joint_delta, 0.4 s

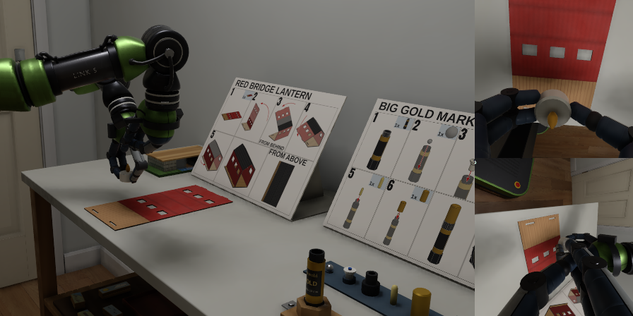R joints -2 15 89 6 -106 -110, 514 -103 972, -28 66 -69, -27 64 72, 0, tips 0 22 140, 12 24 157, -12 23 157. L joints -18 5 90 32 -69 126, 504 31 876, 0 0 -100, 39 -92 0, 30, tips 0 24 129, 12 -23 130, -12 -23 130. Torso joints 740. Base. Camera 440 -1142 1236, 25 93 -26, 97 -25 2

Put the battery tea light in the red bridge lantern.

R500500493500507500500t500509494i500497500m500493500 L500501492502506495485t500496498i500505498m500505498 T483 B500500500
